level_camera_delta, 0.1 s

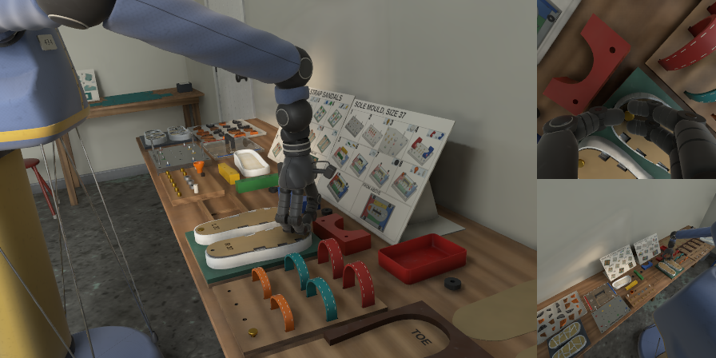R 38 446 961, 0 100 0, -53 0 -85, 3, tips 0 -14 159, 15 11 160, -15 11 160. Base. Camera 474, -3 32 95, 100 9 0

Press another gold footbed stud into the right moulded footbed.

R500500500500500500504t500497500i500505500m500505500 B500500500
